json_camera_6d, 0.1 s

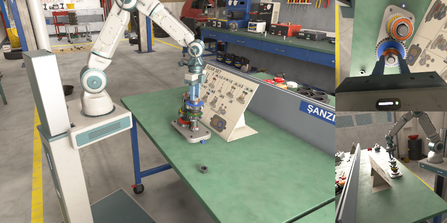R 128 -70 1164, 2 90 43, 64 -34 69, 31. Base. Camera 644, -2 -90 -43
{"arm": {"position": [0.128, -0.070, 1.164], "rotation": [-0.765, -0.259, 0.589, 0.644, -0.338, 0.687], "gripper": 0.031}, "base": [0.000, 0.000, 0.000]}

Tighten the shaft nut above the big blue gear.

{"arm": {"position": [0.128, -0.068, 1.163], "rotation": [-0.374, -0.392, 0.841, 0.927, -0.182, 0.327], "gripper": 0.022}, "base": [0.000, 0.000, 0.000]}
